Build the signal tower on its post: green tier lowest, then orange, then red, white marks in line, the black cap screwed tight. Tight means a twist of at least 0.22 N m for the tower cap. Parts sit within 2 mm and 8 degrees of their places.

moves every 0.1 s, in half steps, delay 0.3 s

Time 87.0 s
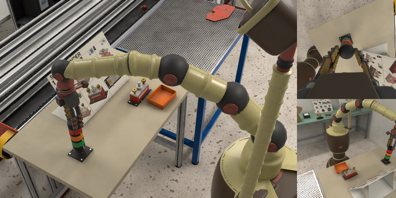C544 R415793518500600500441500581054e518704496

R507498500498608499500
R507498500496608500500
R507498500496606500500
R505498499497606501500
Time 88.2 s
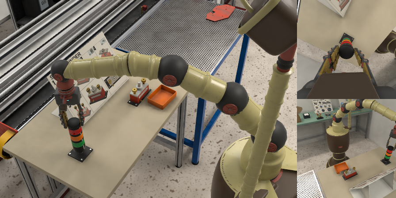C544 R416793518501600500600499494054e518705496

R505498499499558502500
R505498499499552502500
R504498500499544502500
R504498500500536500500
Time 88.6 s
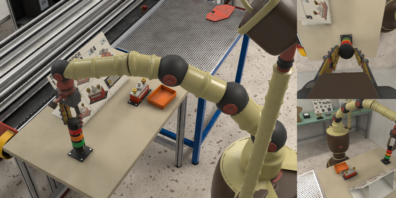C544 R416793518501600500583499444054e518705496

R508498502501528498500
R510498503501520498500
R511498502500514500500
hold
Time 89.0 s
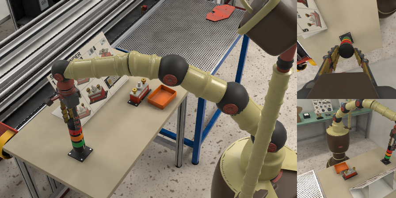C544 R415794518499600499564500423054e518705496

R511498502501506498500
hold
hold
R510496503501504498527
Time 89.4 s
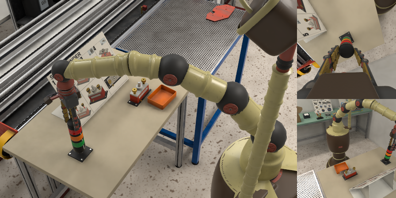C544 R415794518499600500556500417053e518704496

R510494503
hold
hold
hold
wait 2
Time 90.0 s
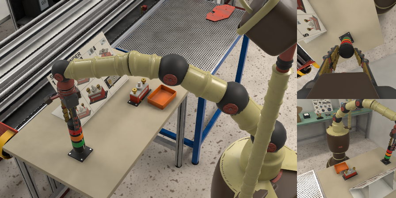C544 R416793518499600500555500417057e519704496

hold
hold
hold
R505496499
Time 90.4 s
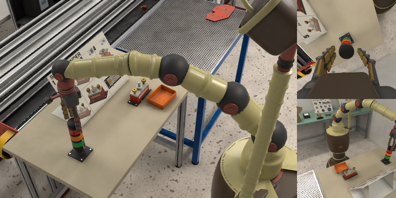C544 R416793518500600500554500416080e518704496

R505496499
hold
hold
R504482500
R504468500
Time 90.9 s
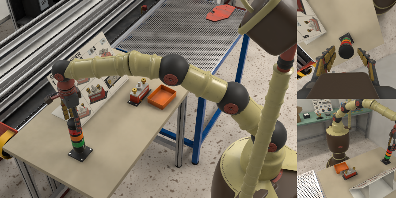C544 R416793518500600500554500416080e518704496

R504450500
R508438498
R519428495
R532426493
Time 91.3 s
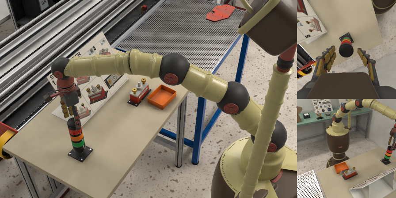C544 R416791518500600500554500416080e519703496

R542440492
R542454492
R535472492
R522480494
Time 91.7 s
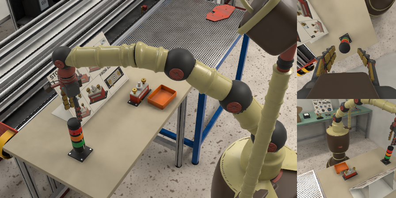C544 R419778517500600500554500416080e523697495

R513490498
hold
hold
hold
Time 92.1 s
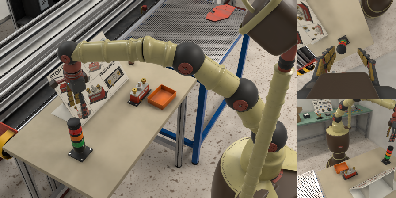C544 R426771516499600500554500416080e529691494

hold
hold
hold
hold
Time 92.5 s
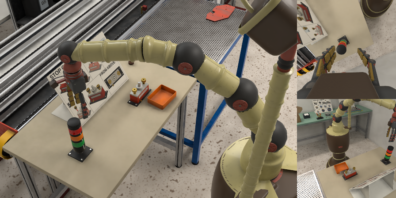C544 R426771516500600500554500416080e529690494

hold
hold
hold
hold
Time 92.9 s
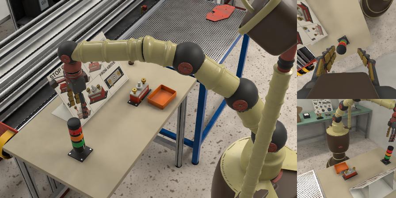C544 R426771516500600500554500416080e529690494

hold
hold
hold
hold
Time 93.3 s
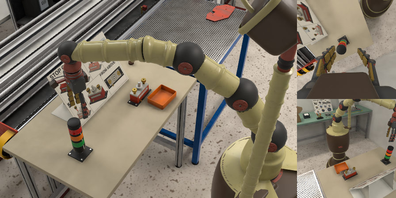C544 R426771516500600500554500416080e529690494

done
